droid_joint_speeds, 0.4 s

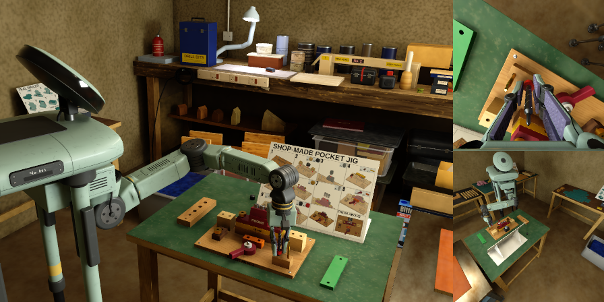R joints 1 105 88 88 75 92 43, 612 -401 912, 1 0 -100, -74 67 -1, 18. Torso joints 618. Base. Camera -328 -1102 1691, 66 66 -36, 72 -70 2

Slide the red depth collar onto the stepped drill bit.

[0.00, -0.02, 0.02, 0.01, 0.02, -0.03, -0.01, 1.00, 0.000, 0.000, 0.000, 0.000]
